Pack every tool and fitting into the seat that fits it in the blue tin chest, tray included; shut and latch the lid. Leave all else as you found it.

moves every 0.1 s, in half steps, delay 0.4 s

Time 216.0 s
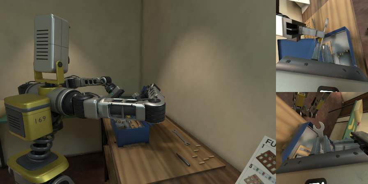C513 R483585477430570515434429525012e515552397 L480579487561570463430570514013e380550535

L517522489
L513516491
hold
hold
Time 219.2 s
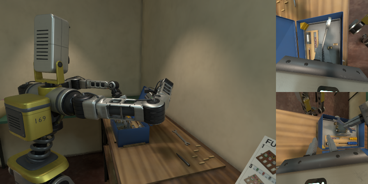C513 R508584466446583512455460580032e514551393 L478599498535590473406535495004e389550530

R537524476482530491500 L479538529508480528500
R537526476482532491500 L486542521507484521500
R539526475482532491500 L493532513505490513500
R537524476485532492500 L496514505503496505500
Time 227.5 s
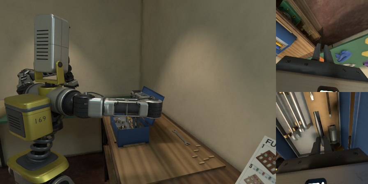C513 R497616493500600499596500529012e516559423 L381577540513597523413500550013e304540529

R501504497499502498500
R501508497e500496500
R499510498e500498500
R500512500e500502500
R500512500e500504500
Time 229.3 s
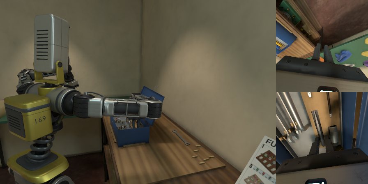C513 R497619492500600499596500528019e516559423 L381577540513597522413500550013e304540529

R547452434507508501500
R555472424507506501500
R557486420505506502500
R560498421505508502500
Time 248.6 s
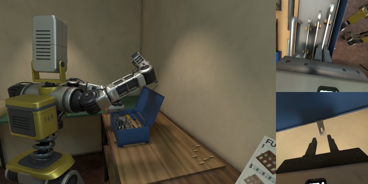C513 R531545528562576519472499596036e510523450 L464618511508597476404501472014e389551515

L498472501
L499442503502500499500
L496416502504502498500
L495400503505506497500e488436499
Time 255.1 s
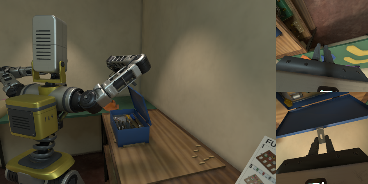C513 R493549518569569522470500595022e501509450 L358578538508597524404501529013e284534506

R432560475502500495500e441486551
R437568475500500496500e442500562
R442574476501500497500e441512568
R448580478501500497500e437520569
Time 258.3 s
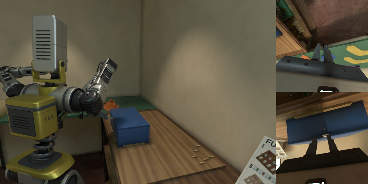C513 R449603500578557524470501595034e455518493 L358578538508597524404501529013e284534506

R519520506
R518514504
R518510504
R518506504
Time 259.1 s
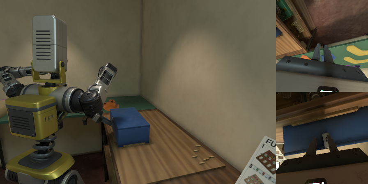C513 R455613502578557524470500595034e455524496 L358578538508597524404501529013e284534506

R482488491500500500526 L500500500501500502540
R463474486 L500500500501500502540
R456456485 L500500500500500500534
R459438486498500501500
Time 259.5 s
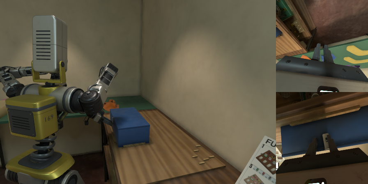C513 R456614503578558524470501595034e456524496 L358578538508597524404501529013e284534506

R470424491 L500500500
R481422494500500500500
R489432497e501444463
R494448497e491446462
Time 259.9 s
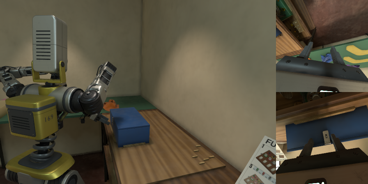C513 R450608500578558524470500595060e453521495 L358578538508597524404500529060e285534507

R496472497e491468475
R498492501
hold
hold
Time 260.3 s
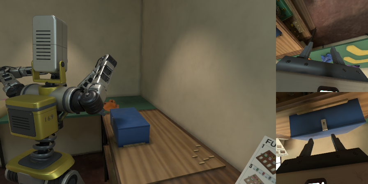C513 R445592499578558524470501595060e454510488 L358578538508597524404500529060e285534507

R500500500
hold
hold
hold
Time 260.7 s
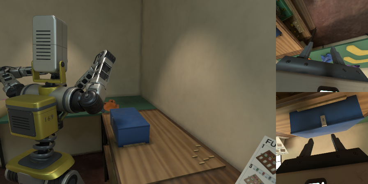C513 R444588499578558524470501595060e453506484 L358578538508597524404500529060e285534506

hold
hold
hold
hold
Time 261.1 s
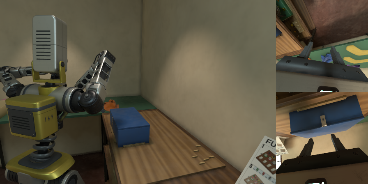C513 R444588499578558524470501595060e453506484 L358578538508597524404500529060e285534506

hold
hold
hold
hold
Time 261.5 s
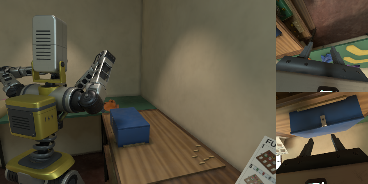C513 R444588499578558524470501595060e453506484 L358578538508597524404500529060e285534506

done
